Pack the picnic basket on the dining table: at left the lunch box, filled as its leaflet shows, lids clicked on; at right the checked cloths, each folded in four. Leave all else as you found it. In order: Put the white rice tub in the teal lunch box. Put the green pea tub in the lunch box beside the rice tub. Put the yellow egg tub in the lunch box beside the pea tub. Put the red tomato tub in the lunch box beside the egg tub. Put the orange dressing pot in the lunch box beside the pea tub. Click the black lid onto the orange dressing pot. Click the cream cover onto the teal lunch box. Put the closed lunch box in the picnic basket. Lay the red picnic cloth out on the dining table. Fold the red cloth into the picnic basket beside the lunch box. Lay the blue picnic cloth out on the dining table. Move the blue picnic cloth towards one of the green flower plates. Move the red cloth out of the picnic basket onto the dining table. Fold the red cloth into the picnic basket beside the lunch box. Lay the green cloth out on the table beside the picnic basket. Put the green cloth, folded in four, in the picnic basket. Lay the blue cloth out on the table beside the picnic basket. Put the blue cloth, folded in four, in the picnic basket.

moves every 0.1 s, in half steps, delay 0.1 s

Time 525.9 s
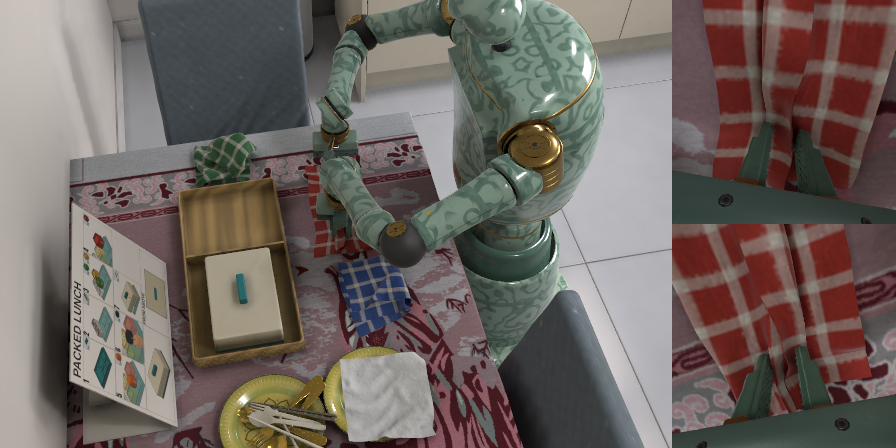C552 R497906607500600491400500494024e514852683 L501906561500600501600500497023e532831498

R508504500500500498496 L507504497498500500497
R510504500500500498492 L509504498498500500504
R510504500 L511504498
R508504502498500498496 L511504498498498498495
R510504502 L511504498
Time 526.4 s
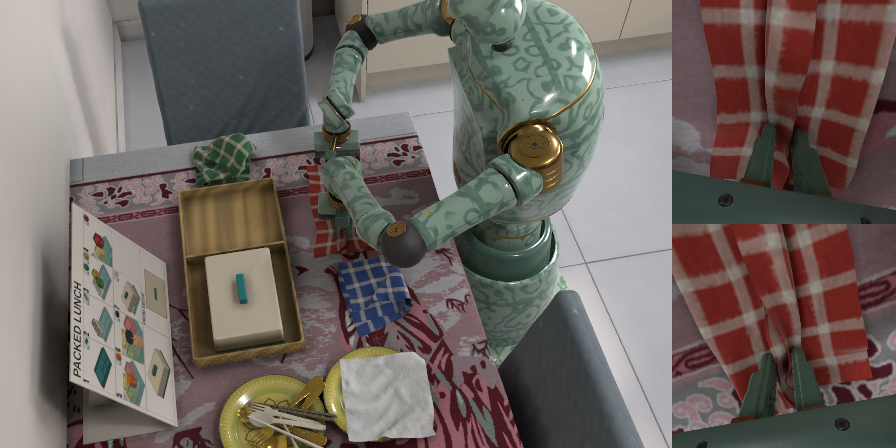C552 R499906607501600491400500494013e515853683 L502906561500600500600500497013e532831497

R510504502500500498495 L511504498500500498496
R510504502 L511504498
R510504500 L509504498
hold
hold
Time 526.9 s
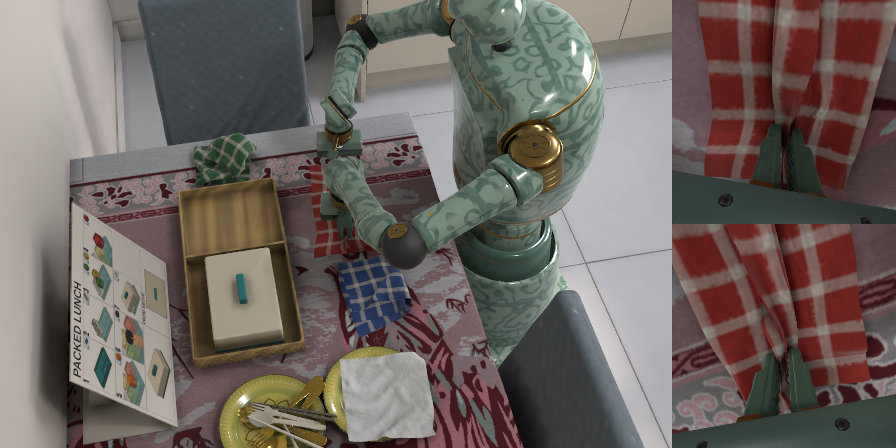C552 R500906607501600491400500494010e515853683 L503906561500600500600500497008e532831497

hold
R504504501500500500497 L504504499498500498497
hold
L502504498500500500504
hold
hold
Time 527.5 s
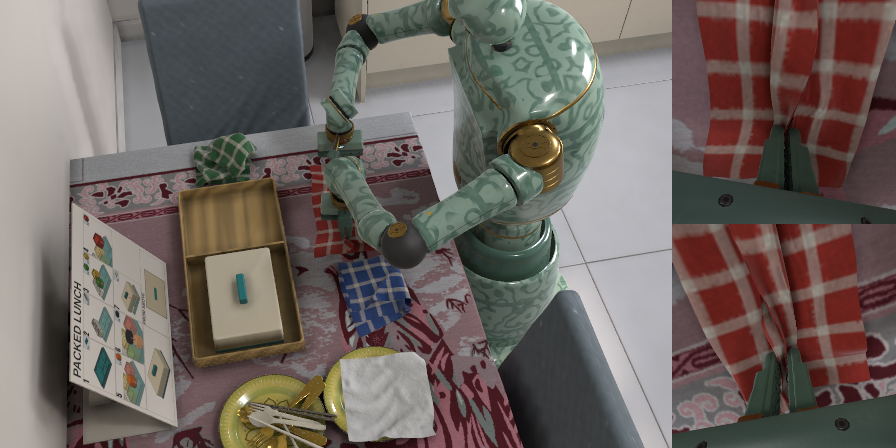C552 R500906607500600491400500494009e515853683 L503906561500600500600500497004e532831497

hold
R500500500500500500500 L500500500500500500500
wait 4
R502500500500500500497 L502500500500500500495
R502500500500500500504
hold
